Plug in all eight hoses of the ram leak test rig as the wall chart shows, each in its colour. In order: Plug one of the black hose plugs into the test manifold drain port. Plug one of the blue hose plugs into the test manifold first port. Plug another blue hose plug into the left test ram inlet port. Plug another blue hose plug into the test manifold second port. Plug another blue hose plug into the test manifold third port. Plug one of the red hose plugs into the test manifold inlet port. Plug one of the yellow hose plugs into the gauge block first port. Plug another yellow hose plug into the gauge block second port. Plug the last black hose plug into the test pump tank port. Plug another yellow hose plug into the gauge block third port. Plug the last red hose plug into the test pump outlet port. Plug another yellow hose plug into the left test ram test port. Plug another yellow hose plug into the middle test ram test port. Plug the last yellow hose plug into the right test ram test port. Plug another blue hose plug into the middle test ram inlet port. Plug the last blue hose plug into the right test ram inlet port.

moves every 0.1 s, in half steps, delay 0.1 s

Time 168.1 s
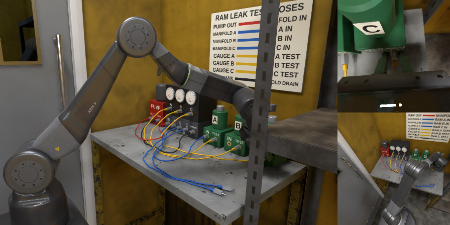C513 R584583449541585534564500423025e478487422

R480466484500510500500
R469452476500518500500
R455438465500526500500
R446430456498532500500
R440424451498536500500
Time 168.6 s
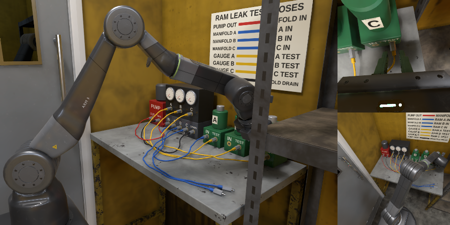C513 R576572442545585527551500414025e465477419

R435424448500538500497
R431430446500538500500
R431440444498538500500
R431462444498538500500
R433484444498538500500
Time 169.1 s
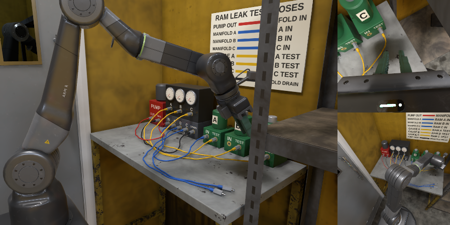C513 R558554428552585510519500402022e442467413

R442514451498538500500
R451540462500540500500
R464560472500540500500
R471568477498538500500
R475572479498538500500
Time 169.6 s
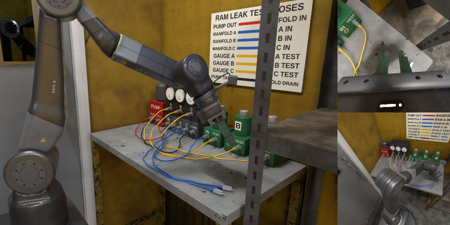C513 R545562417552585490483499401022e438466413

R475570481500538498500
R475564481500536500500
R478556485500532500500
R484542488500524500500
R489526493500514500500
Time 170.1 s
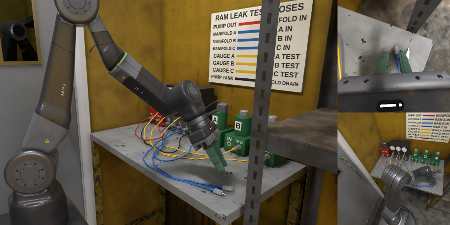C513 R540578413547585475455498411022e445468416

R494510497
R496502499500502500500
hold
hold
R504506498502496502500
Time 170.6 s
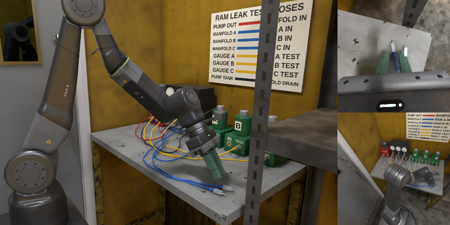C513 R538582412545585472449498414022e447469417

R509514495503492506500
R515526490503488510500
R519534488501488510500
R515530490501492506500
R509520495
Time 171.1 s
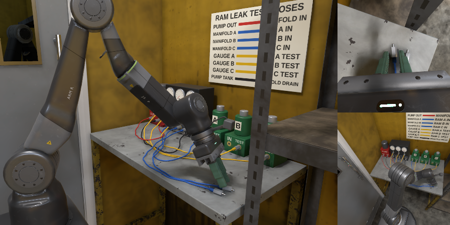C513 R542589410541588477457497410022e455472417

R504508498
hold
hold
R496498500500500500478
hold
hold
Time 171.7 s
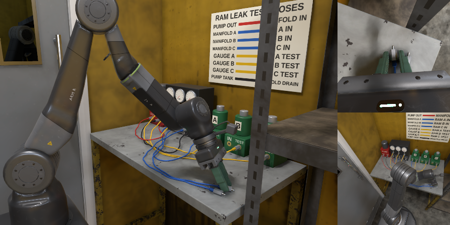C513 R543590409541588477457497410022e456473417

hold
hold
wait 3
R498492502
R499484504500498500500
R500470516500490500500
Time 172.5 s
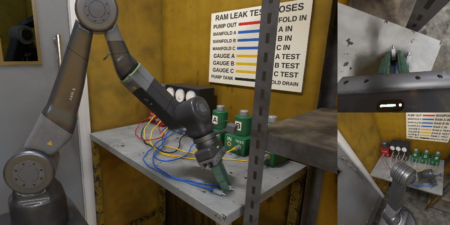C513 R543589410541588477458497410015e455472417

R499460528500482500500
R499452544502474498500
R501452558502468500500
R501458570502466500500
R501468576502464500500
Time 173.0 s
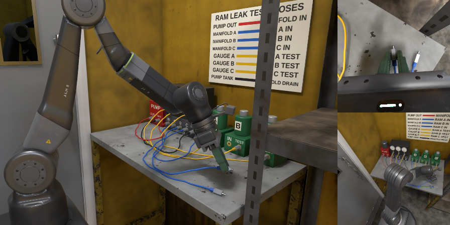C513 R544577423546588489481498402015e446469417

R502476580500464500500
R502484584502464500500
R501494587502462500500
R502498584502462500500
R502502584502464500500
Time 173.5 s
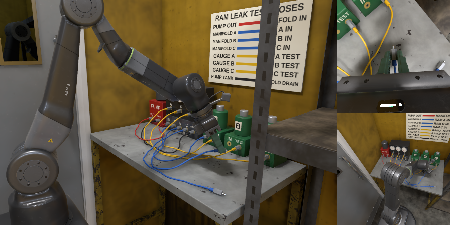C513 R545574443547588504512498401015e445469421

R502506584502464502500
R502510584502462502500
R504512582502462500500
R509516571502464500500
R515520559502464500500
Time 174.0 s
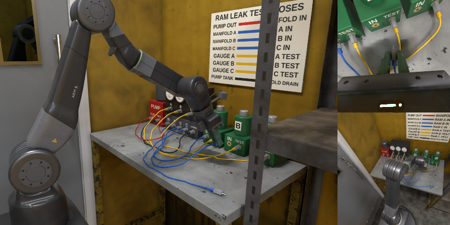C513 R546577465542588520545499410015e449472427

R521524542500468500500
R522524530500476500500
R516516518502486500500
R511508509502492500500
R504502503
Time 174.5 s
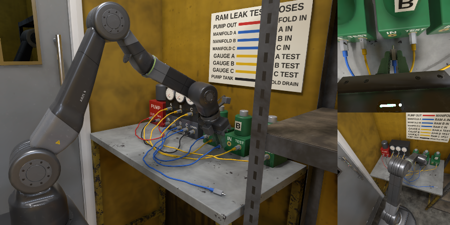C513 R552583475537588530563500422015e458477432

hold
hold
hold
R505498505498500502500
R511498511
R516500514498500502500
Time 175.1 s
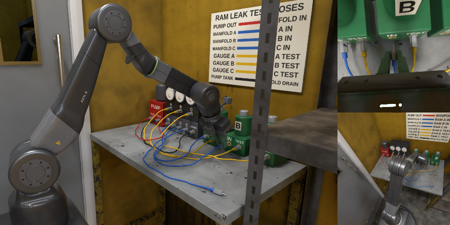C513 R554583476535589530564500423015e460479434

R516500514
R516498514
R516496512
R516496512
R516496514
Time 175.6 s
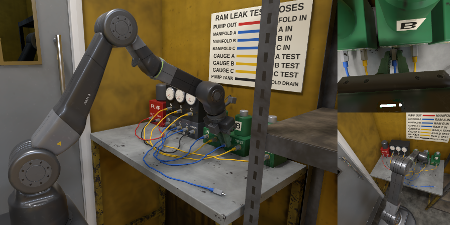C513 R557583479533590528564500423015e464481436

R516498514
hold
hold
R502498502
R496498497
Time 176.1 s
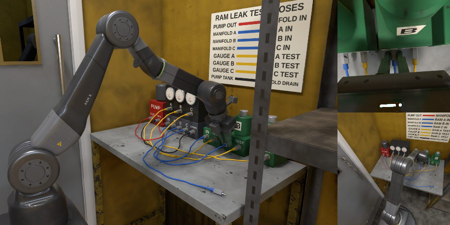C513 R558583479533590528564500423015e464482436

R493496495
hold
hold
R496496499500500500515
R498496500500500500510
hold
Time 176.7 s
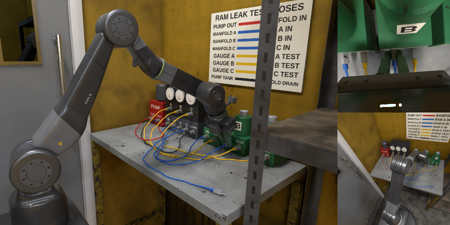C513 R558583479535589529564500423015e463481436

hold
hold
hold
R500500500
hold
hold
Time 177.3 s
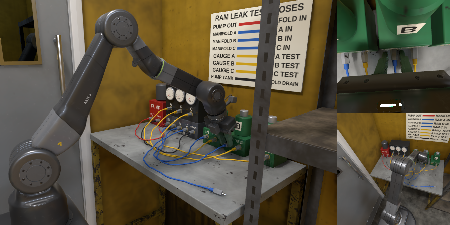C513 R558583480535589529564500423025e463481436

R498498498
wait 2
R496492497
R491484493500502500500
R484472486500508498500
R479466478500516498500
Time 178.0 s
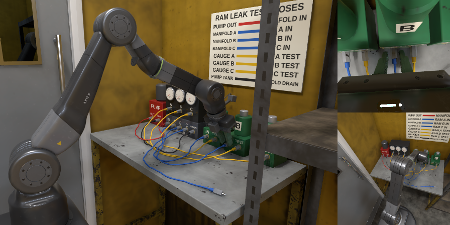C513 R557581478535589529563500422025e462480435

R474466465502526498500
R472474451502532498500
R472484437502536498500
R473496427502538498500
R474502421500538498500
